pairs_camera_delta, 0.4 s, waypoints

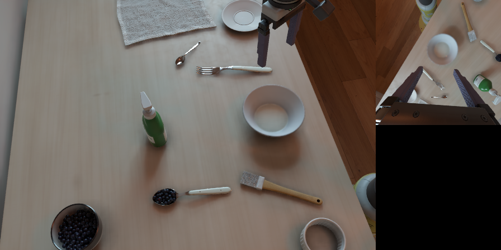R 196 -166 745, 11 52 85, -77 59 -25, 80. Camera 828, -7 -48 -88

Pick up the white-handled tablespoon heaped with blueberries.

position x=-35 y=+66 z=-6 rotation rx=-3.4 ry=+16.5 rz=+25.1
